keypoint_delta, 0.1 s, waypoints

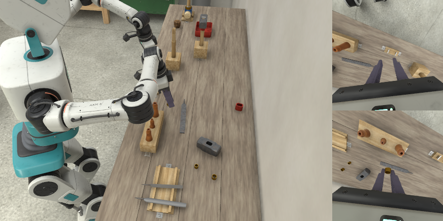R 17 874 965, 28 96 3, -11 0 99, 22. L -69 855 1208, 16 98 6, -35 0 94, 39. Base. Camera 1813, 0 69 72, 100 0 0

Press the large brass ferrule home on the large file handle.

R459494530491502506493502494 L500500499500501500501500501 B500500500
